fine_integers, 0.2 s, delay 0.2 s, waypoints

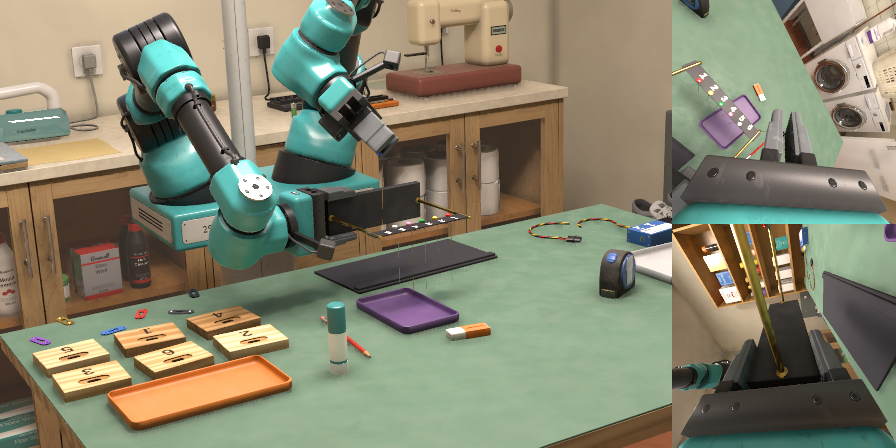R 698 -140 931, -7 100 -1, 0 -1 -100, 60. L 817 -132 1066, 79 26 -56, 57 -65 50, 8. Camera 2222 -937 1401, -86 44 -27, 47 88 -5
69797,-14009,93058,-15790,-530,578,5989,81675,-13172,106580,23416,12245,13894,767

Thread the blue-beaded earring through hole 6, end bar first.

69865,-13958,93133,-15682,-657,497,4992,81675,-13185,106377,23417,12247,13895,717
